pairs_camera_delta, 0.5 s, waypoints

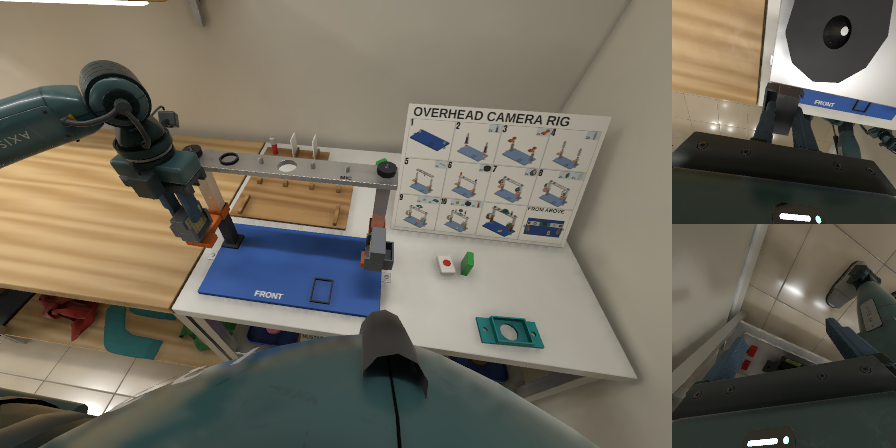R 367 612 658, 1 66 75, -84 41 -35, 110. L -266 -19 486, -1 66 76, 98 14 -11, 23. Base. Head 9 49. Camera 1328, 0 -66 -75

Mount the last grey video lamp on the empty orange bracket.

R: position x=+0 y=+0 z=+0 rotation rx=+0.0 ry=+0.0 rz=+0.1 | L: position x=+2 y=+13 z=+15 rotation rx=+0.1 ry=-0.9 rz=-1.3 grip=-23 | base forward=+0 left=+0 turn_left=+0.0 | head pan=+0.1 tilt=+0.0
